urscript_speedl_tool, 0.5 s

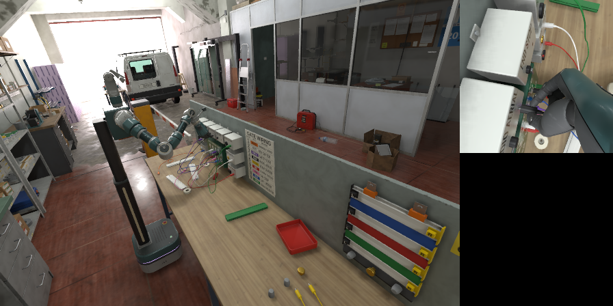R -214 593 1557, 32 75 57, 36 47 -81, 0, tips 14 36 124, 18 59 125, 7 45 63, -10 43 56, -22 42 51. Base. Camera 1763, -5 44 90, 99 11 0

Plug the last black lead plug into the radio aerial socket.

speedl(in_tool([-0.001, 0.002, 0.000, -0.01, -0.01, -0.01]), a=5)
rq_move(252)
set_thumb([-0.013, -0.038, 0.014])
set_index([-0.003, 0.041, 0.016])
set_middle([0.000, 0.000, 0.000])
set_ring([0.000, 0.000, 0.000])
set_little([0.000, 0.000, 0.000])
set_base([0.000, 0.000, 0.000])
